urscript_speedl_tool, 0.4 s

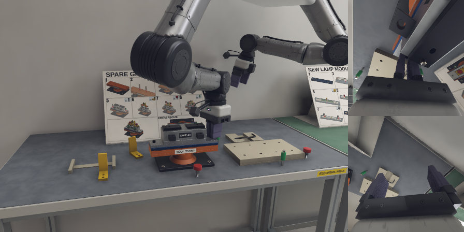R 290 183 1158, -18 97 13, 58 0 82, 94. L 135 303 823, 0 100 0, -54 0 84, 9. Base. Camera 392, 0 28 96, 100 0 0

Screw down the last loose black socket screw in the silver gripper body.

speedl(in_tool([0.000, 0.000, 0.000, 0.00, 0.00, 0.00]), a=5) # right
rq_move(0) # right
speedl(in_tool([0.000, -0.005, 0.000, -0.01, 0.01, 0.24]), a=5) # left
rq_move(190) # left
set_base([0.000, 0.000, 0.000])
